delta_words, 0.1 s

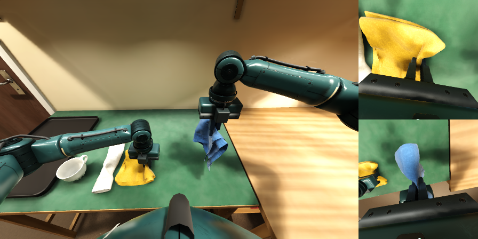R 113 298 292, 0 100 -1, 100 0 0, 4. L -140 497 288, -7 100 1, 100 7 -1, 12. Base. Head 0 40. Camera 1311, 0 64 77, 100 0 0

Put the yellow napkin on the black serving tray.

R right 0 close 4 L left 4 down 2 tipleft 1 close 4
